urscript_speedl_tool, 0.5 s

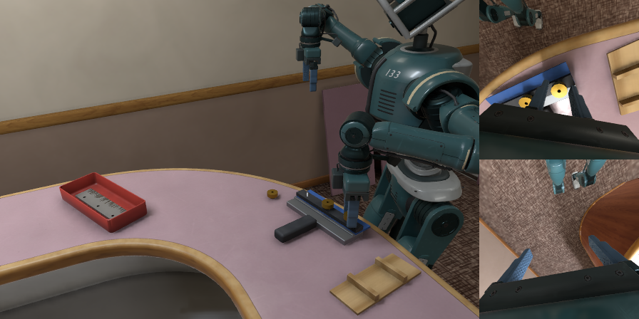R 214 413 1365, 0 100 0, 5 0 -100, 110. L 221 544 775, 0 100 0, -9 0 -100, 40. Base. Camera 590, -2 45 89, 100 5 0

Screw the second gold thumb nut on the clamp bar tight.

speedl(in_tool([0.000, 0.000, 0.000, 0.00, 0.00, 0.00]), a=5) # right
rq_move(0) # right
speedl(in_tool([0.000, 0.000, 0.000, 0.00, 0.00, -1.00]), a=5) # left
rq_move(163) # left
set_base([0.000, 0.000, 0.000])
